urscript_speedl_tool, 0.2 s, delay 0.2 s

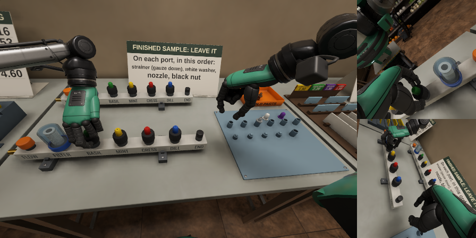R 148 236 281, 0 100 0, -81 0 59, 13, tips 15 27 124, 15 66 126, 7 43 74, -10 40 66, -22 39 59. L -237 319 251, 0 100 0, -11 0 99, 36, tips 15 -21 124, 24 -72 125, 7 -71 125, -10 -41 66, -21 -39 59. Base. Head -19 36. Camera 408, 3 69 72, 100 -5 0

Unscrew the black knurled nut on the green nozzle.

speedl(in_tool([0.000, 0.000, 0.000, 0.00, 0.00, 0.00]), a=5) # right
rq_move(220) # right
set_thumb([0.000, 0.000, 0.000]) # right
set_index([0.000, 0.000, 0.000]) # right
set_middle([0.000, 0.000, 0.000]) # right
set_ring([0.000, 0.000, 0.000]) # right
set_little([0.000, 0.000, 0.000]) # right
speedl(in_tool([0.003, 0.002, -0.002, -0.01, 0.00, -1.20]), a=5) # left
rq_move(218) # left
set_thumb([0.016, -0.130, -0.071]) # left
set_index([-0.007, 0.071, -0.027]) # left
set_middle([-0.001, 0.067, -0.028]) # left
set_ring([0.000, 0.000, -0.005]) # left
set_little([0.000, 0.000, -0.007]) # left
set_base([0.000, 0.000, 0.00])
set_head([0.00, 0.00])
